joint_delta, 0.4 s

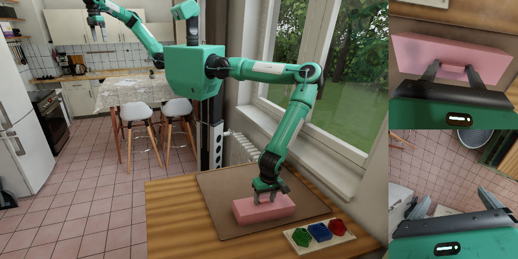R joints 5 128 23 103 -45 104 -154, 397 -419 709, 0 0 -100, 0 100 0, 110. L joints 7 92 -55 96 -93 42 59, 326 643 78, -1 0 -100, 80 -60 0, 64. Torso joints 854. Base. Camera 996 850 757, -66 -60 -45, -66 75 -2

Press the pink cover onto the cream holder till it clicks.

R499501500500500500500500 L500497500498499501500474 B500500500
